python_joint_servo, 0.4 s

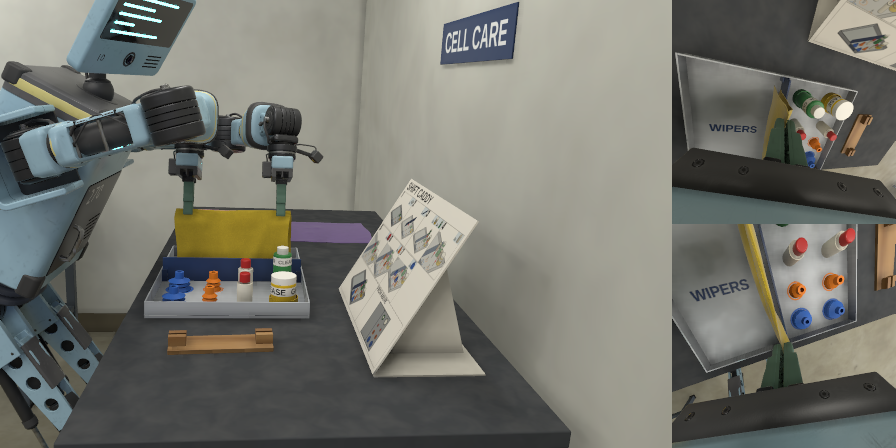R joints 135 27 -93 127 108 -99 96, 340 -123 168, 1 -26 -97, 5 -96 26, 2. L joints 118 -3 -78 63 -89 88 -111, 548 -109 169, 1 -26 -97, 5 -96 26, 2. Torso joints 411. Base. Camera 571 -1493 462, 7 97 -22, 100 -6 5
right.servo_j([2.352, 0.471, -1.628, 2.222, 1.886, -1.731, 1.675])
right.gripper.move(0.002)
left.servo_j([2.056, -0.050, -1.355, 1.095, -1.548, 1.531, -1.942])
left.gripper.move(0.002)
torso.move(0.411)
base.move(0.000, 0.000, 0.000)

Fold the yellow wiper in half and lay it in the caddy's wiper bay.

right.servo_j([2.352, 0.471, -1.628, 2.223, 1.886, -1.730, 1.676])
right.gripper.move(0.003)
left.servo_j([2.056, -0.050, -1.354, 1.094, -1.547, 1.531, -1.948])
left.gripper.move(0.003)
